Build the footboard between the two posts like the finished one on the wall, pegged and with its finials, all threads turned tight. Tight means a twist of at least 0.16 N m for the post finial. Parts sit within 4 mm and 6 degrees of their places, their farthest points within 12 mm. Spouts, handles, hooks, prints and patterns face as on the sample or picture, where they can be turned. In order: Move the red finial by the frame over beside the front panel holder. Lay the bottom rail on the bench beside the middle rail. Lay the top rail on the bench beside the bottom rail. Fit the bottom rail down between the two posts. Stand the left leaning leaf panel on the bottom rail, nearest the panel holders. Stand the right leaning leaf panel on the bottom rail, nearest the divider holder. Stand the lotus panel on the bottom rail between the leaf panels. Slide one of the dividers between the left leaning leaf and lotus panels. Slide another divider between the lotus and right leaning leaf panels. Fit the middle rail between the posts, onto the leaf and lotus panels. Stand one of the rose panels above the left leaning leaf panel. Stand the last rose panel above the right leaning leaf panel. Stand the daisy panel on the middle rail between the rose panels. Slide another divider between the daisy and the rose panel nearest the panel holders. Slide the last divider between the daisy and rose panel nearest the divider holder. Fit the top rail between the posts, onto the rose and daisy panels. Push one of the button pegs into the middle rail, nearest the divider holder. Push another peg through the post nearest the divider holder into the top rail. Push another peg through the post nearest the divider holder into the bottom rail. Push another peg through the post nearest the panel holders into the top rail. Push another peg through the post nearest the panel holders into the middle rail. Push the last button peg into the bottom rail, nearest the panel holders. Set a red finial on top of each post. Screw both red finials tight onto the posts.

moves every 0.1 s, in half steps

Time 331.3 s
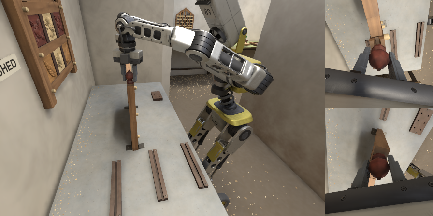C532 R443573529500600500581500559038e506539558 L466573423500600499596499470037e533530398

R500500497500620500500 L500500500500620500500
R500500497500620500500 L500500500500620500500e498506496
R500500497500620500500 L500500500500618500500
R500500497500620500500e504488498 L500500500500618500500
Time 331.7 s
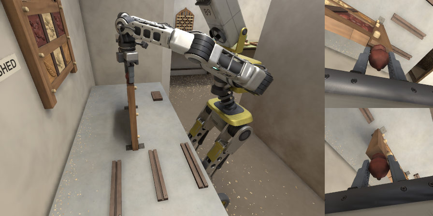C532 R443573529500600500597500476038e506539558 L466573423500600499538499408037e532531397

R498500496500620500500 L500500500500620500500
R498500496500620500500 L500500500500620500500e499504499
R497500497500620500500 L499500499500618500500
R497500497500620500500 L500500500500618500500
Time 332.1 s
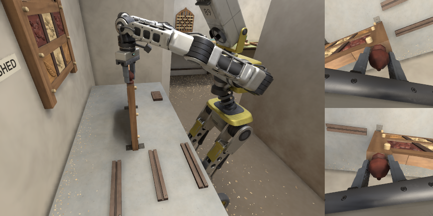C532 R443573529500600500543500410038e506537557 L466573423500600500453500411037e532533396

R497500497500620500500e501492499 L499500499500620500500
R497500497500620500500 L499500499500620500500
R497500497500620500500 L500500497500618500500e499502499
R499500499500620500500e503490497 L500500497499618499500
